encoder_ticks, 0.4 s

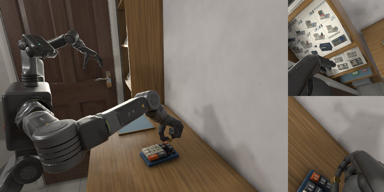R joints 135 81 -121 104 79 -61 31, 510 -443 60, 0 1 -100, 100 -8 0, 4, tips 17 33 106, 18 60 108, 6 45 63, -10 43 56, -22 42 51. L joints 5 128 43 110 115 -77 42, 406 273 310, 0 0 -100, -100 0 0, 96, tips 15 12 123, 21 -106 124, 4 -106 125, -13 -107 122, -28 -104 102. Torso joints 191. Base. Camera 118 -959 451, 46 84 -29, 87 -49 -5
3580,2965,675,3228,2946,1360,2397,4,17,33,106,18,60,108,6,45,63,-10,43,56,-22,42,51,2107,3499,2535,3294,3358,1167,2529,96,15,12,123,21,-106,124,4,-106,125,-13,-107,122,-28,-104,102,191,0,0,2048

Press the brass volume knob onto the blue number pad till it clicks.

3554,2993,673,3207,2943,1389,2354,0,18,43,102,20,50,103,6,45,63,-10,43,56,-22,42,51,2107,3499,2535,3294,3358,1167,2529,96,15,12,123,21,-106,124,4,-106,125,-13,-107,122,-28,-104,102,191,0,0,2048
